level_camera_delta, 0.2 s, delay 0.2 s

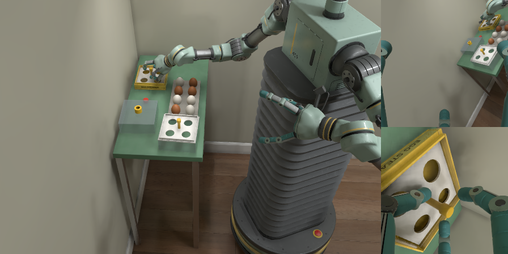R -212 1148 1534, -65 65 40, -23 -67 71, 51, tips 0 -29 147, 25 15 147, -37 21 146. L 217 734 784, -76 21 61, 64 17 75, 142, tips 0 82 147, 71 -41 147, -71 -41 147. Base. Camera 1217, -1 71 70, 100 1 0

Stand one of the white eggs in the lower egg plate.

R539480487493497491494t500500500i501500500m509495501 L500500500 B500500500
